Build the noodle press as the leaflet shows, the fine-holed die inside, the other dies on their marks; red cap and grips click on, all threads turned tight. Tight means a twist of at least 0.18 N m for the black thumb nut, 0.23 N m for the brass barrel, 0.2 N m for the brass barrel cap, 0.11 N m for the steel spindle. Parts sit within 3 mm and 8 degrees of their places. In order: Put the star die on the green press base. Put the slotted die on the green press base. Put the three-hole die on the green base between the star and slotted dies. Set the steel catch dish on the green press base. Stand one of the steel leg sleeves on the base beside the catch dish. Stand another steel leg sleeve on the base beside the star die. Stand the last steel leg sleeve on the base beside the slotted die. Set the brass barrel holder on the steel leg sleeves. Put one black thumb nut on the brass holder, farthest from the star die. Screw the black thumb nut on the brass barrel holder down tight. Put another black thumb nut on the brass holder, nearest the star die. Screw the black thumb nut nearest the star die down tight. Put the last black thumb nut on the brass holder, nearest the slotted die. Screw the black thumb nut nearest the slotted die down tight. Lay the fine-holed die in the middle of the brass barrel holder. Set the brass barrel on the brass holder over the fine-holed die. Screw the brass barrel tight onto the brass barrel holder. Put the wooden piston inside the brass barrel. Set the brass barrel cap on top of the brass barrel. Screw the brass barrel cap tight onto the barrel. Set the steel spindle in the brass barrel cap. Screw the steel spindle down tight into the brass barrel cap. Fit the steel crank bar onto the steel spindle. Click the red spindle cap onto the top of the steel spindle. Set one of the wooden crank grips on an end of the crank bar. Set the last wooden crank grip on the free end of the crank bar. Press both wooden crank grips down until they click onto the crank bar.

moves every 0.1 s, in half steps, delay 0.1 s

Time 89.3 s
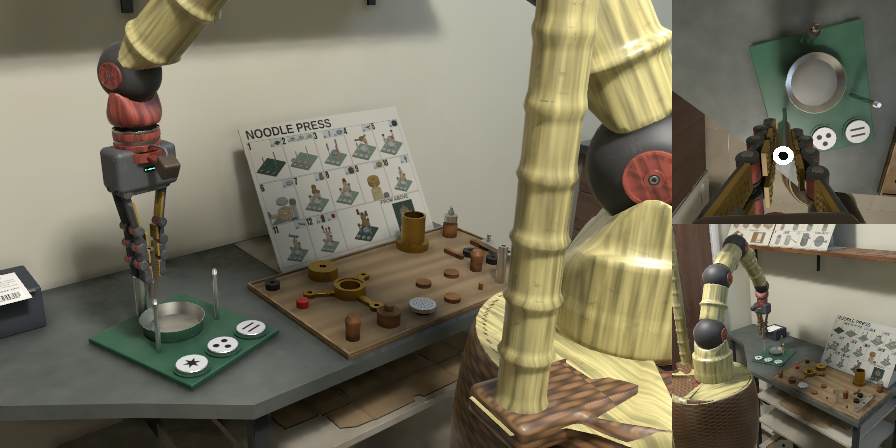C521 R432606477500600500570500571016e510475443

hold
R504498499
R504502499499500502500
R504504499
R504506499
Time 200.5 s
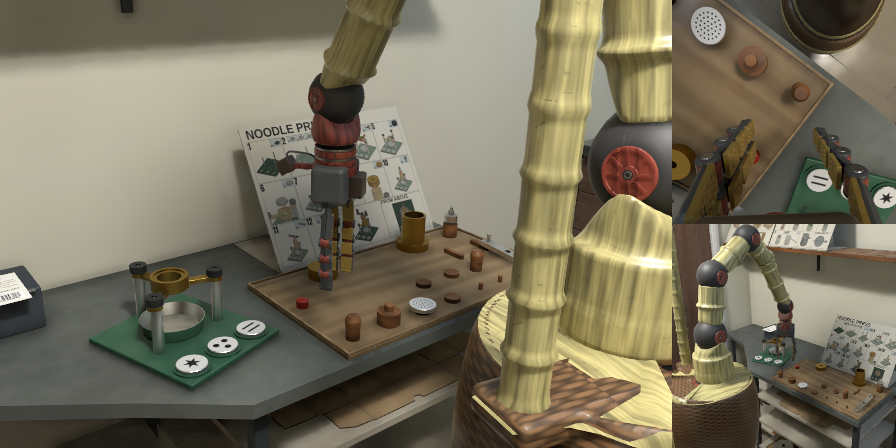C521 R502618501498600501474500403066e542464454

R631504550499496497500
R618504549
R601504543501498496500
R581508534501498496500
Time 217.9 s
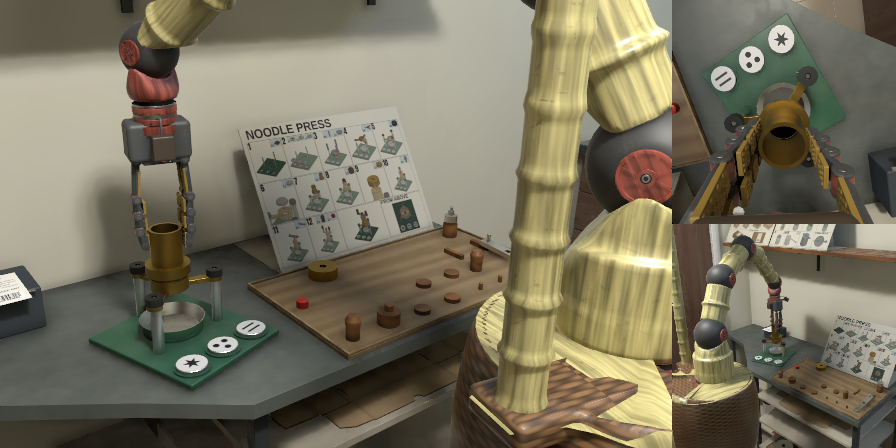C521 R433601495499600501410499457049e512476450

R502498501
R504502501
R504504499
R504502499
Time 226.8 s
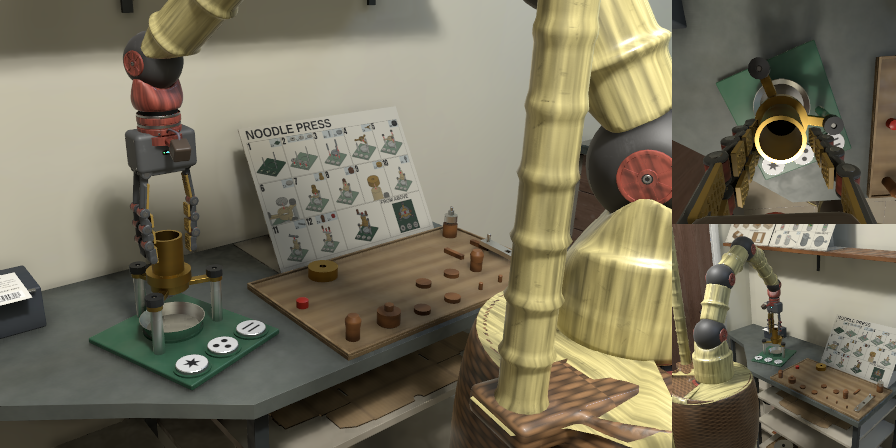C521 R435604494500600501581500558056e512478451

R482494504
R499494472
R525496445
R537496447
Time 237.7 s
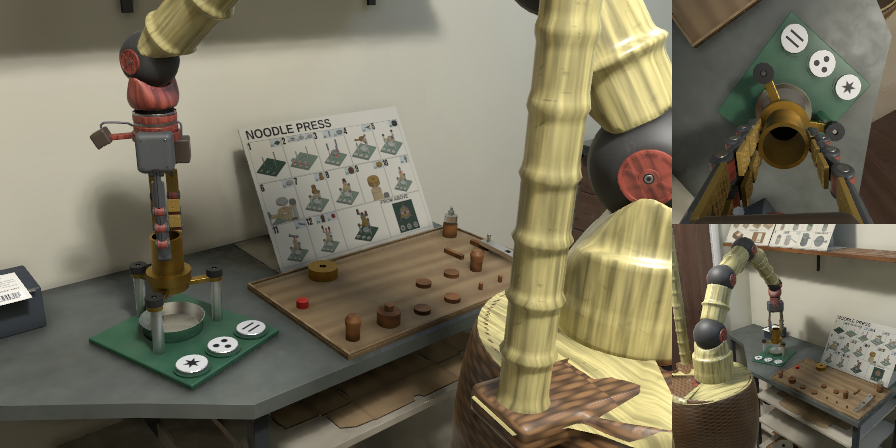C521 R433604495500600500513500401049e511478452

hold
hold
hold
R504504499
R504496499
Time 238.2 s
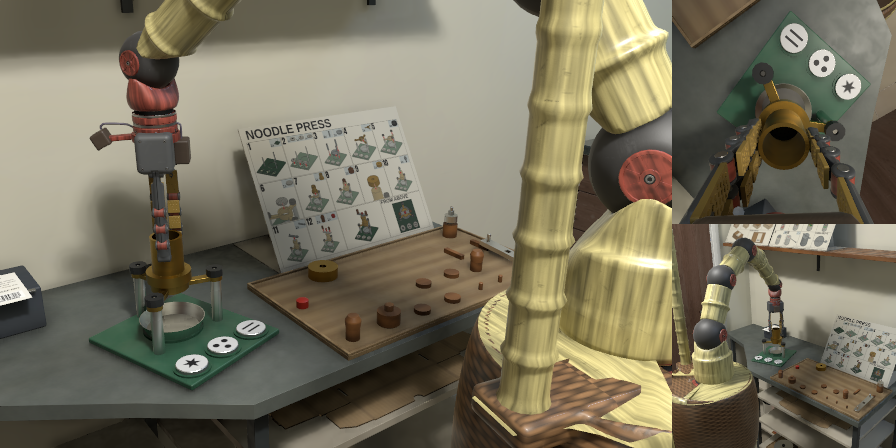C521 R433605495500600500513500401049e510479452

hold
hold
R504496499500500500513
hold
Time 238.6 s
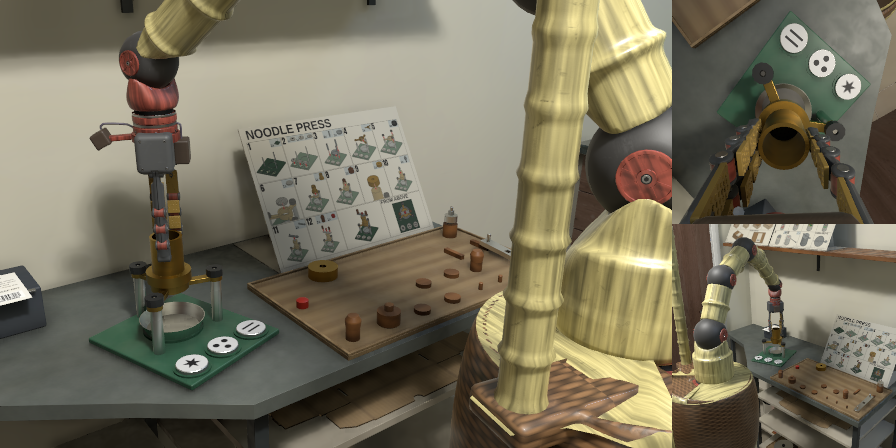C521 R433605495500600500513500401049e511478452

hold
hold
hold
hold
hold
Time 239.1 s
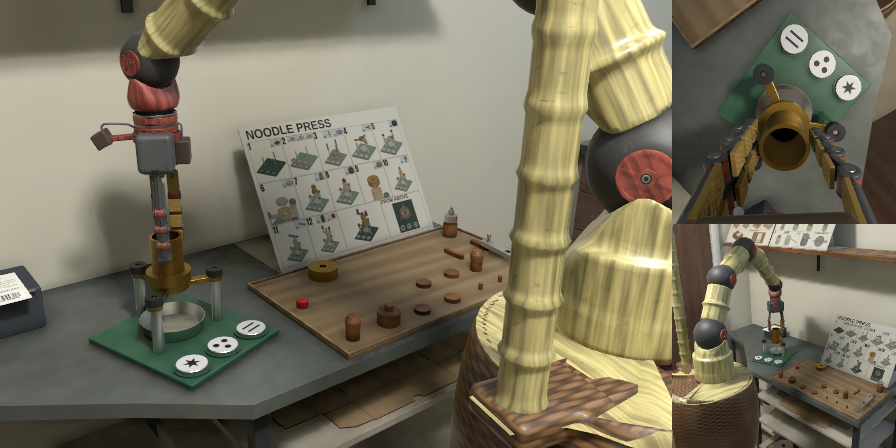C521 R434605495500600500512500401061e511478452

hold
R501490498
R503468499
R507444498
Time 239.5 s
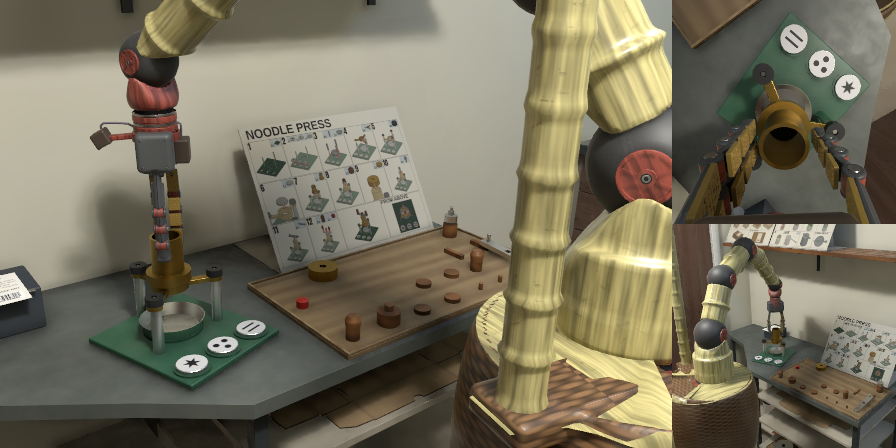C521 R433604495500600500513500401062e511478452

R525438500
R552450503
R588476507
R619498511500500500500
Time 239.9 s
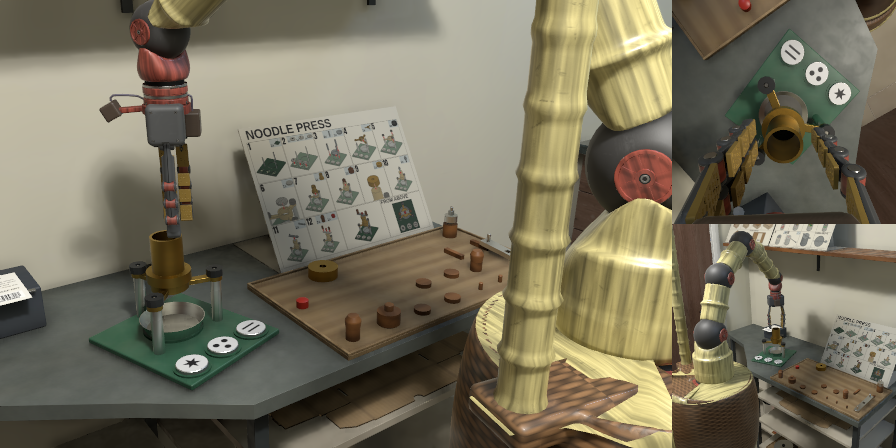C521 R440593496500600500513500401062e517471449

R635518513
R635526513
R633532512
R633532512
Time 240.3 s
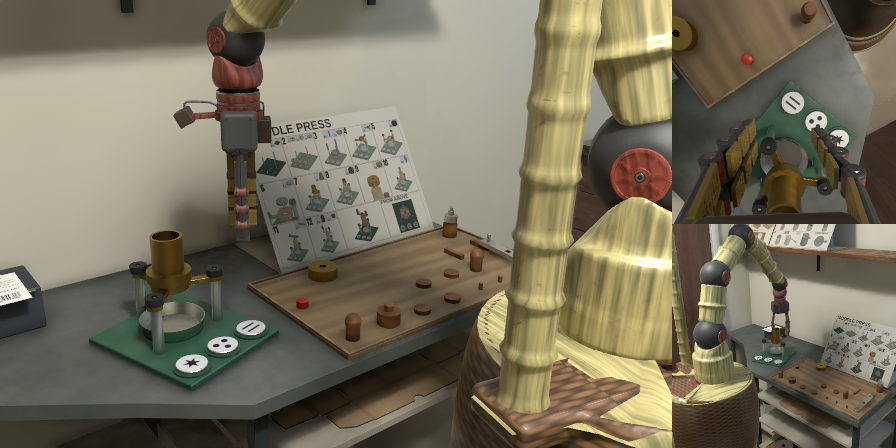C521 R467598498499600500512500401062e531463449

R633530512
R634530510e547484512
R633530512e544488513
R630532511503500499500
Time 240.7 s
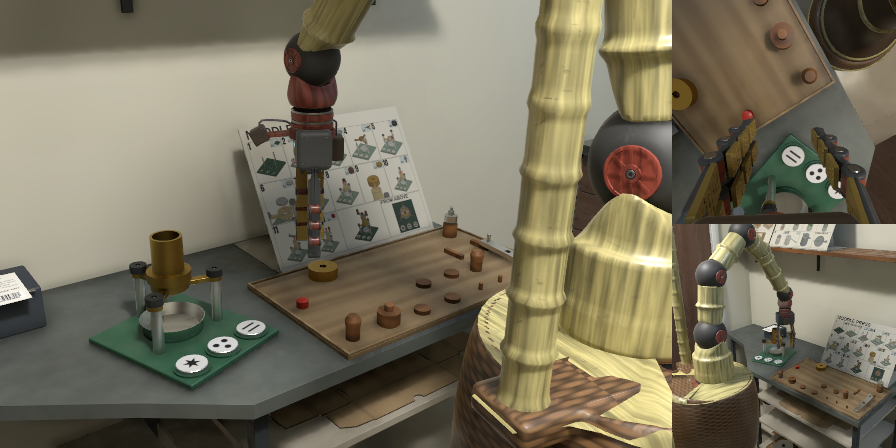C521 R494605501499600500513500401062e543459450

R618534509
R600530509
R580530508
R559530506
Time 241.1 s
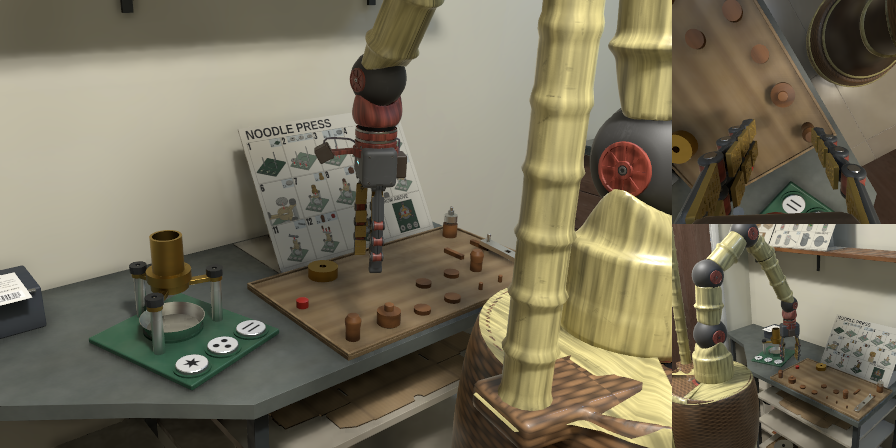C521 R516612503499600501512501401062e552458452

R535532502
R515528501
R504516501
R500504500
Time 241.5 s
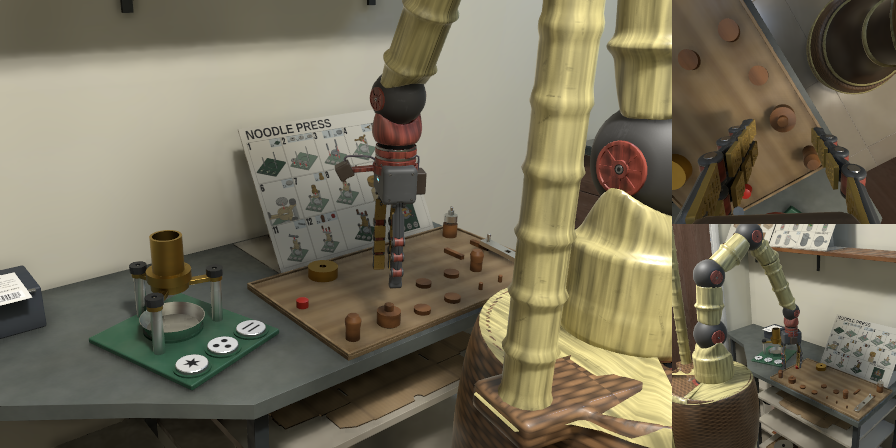C521 R522619504500600501512501401062e553461456

hold
hold
R504520499500500500474
R504542501
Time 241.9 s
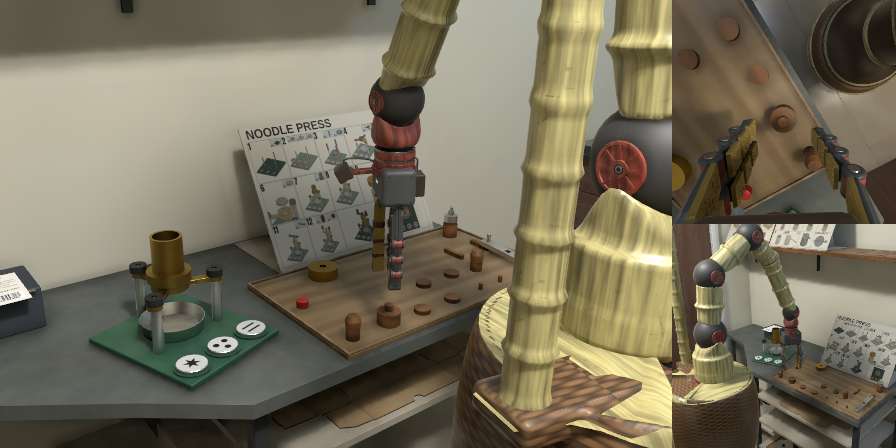C521 R522619504500600501512501401062e553461456

R504556499
R501548503
R504536499
R505522498
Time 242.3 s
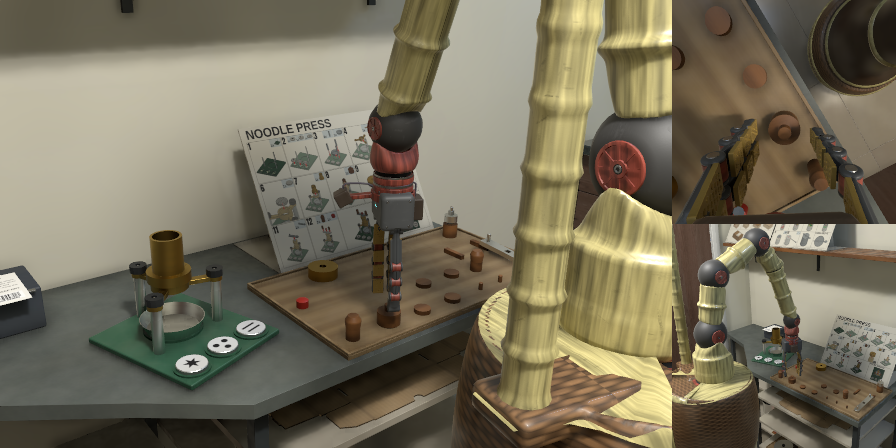C521 R522630504500600501512501401056e549468463

R503510497
hold
hold
hold
R502496501500500500464
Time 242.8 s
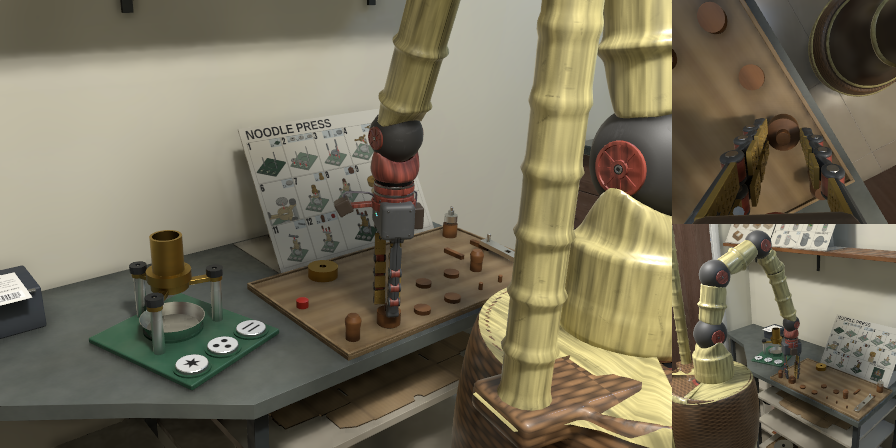C521 R522633504500600501512501401036e547470464

hold
hold
hold
hold
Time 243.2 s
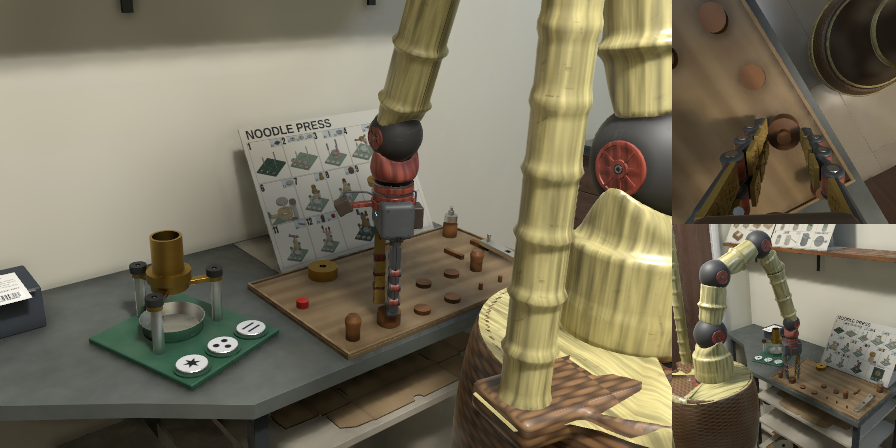C521 R522633504500600501512501401036e547470464

hold
hold
hold
hold
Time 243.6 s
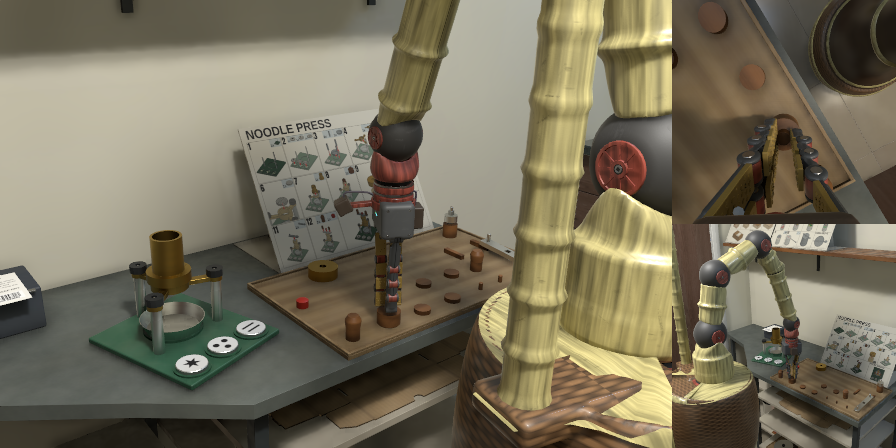C521 R522633504500600501512501401014e547470464

hold
hold
hold
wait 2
R495472496
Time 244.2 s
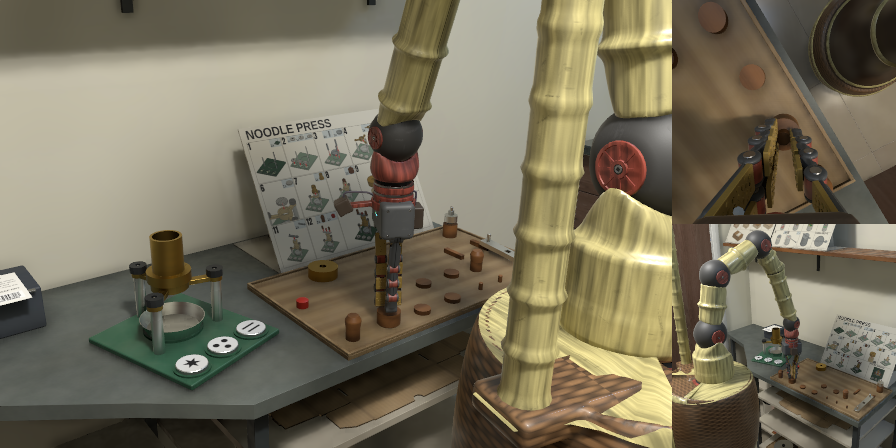C521 R522633504500600501512501401013e547470464

R482444492499498502500
R454418480500496500500
R429412467500496500500
R409412464500496500500
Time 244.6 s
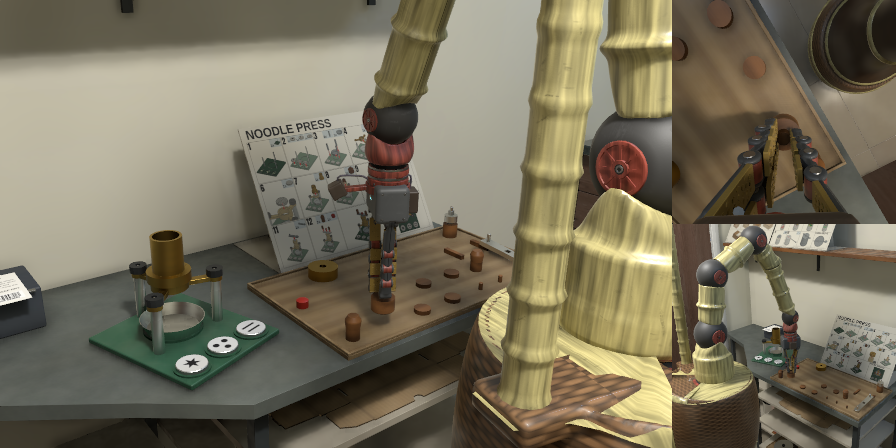C521 R518624502500600501514501401013e549464458

R401416462497494501500
R396418464497494501500
R394420463497494501500
R391424467497494501500
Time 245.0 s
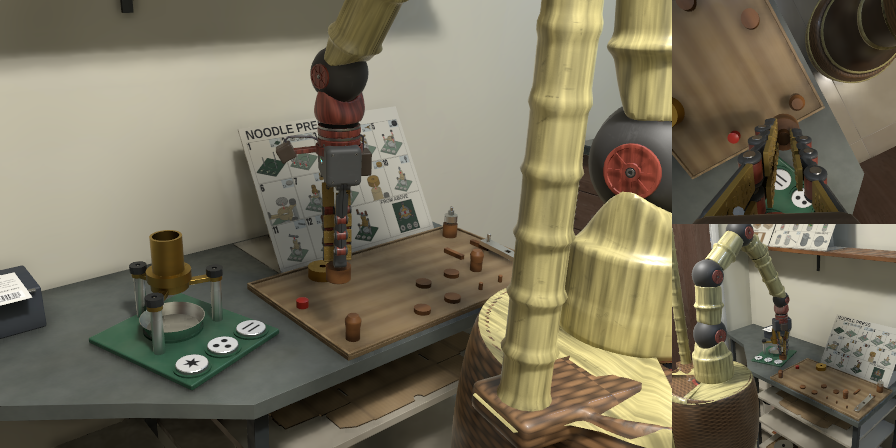C521 R498607495500600502517502402013e546457446

R388428470497494501500
R383434477499494502500
R379440483499494502500
R374454497
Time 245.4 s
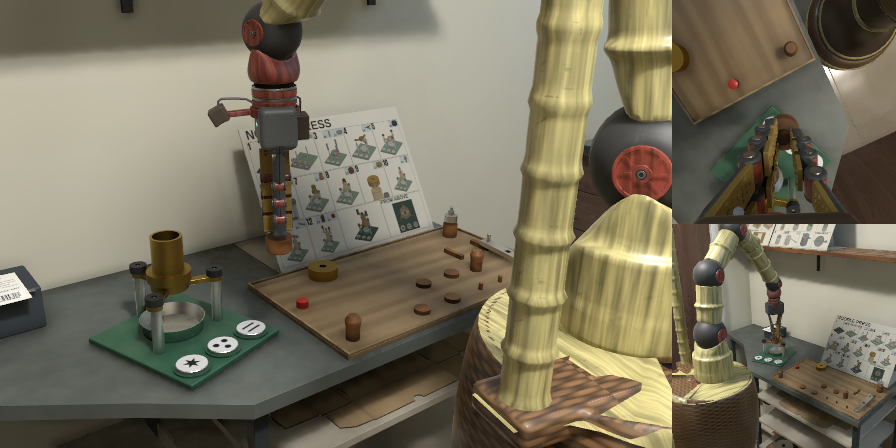C521 R475592489500600501521501402013e540456441

R373468511499496502500
R385484521499494502500
R398494526
R418500524501496503500
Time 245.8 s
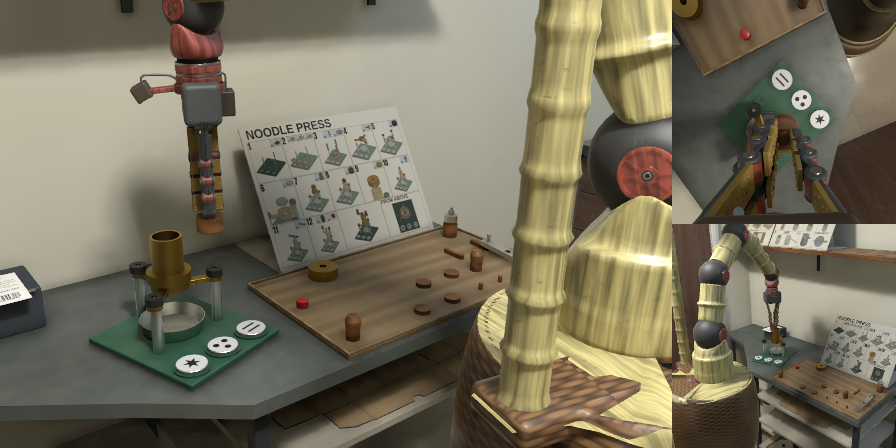C521 R449585490501600501525500403013e527462444

R436504520
R460508512
R481512506
R496508501
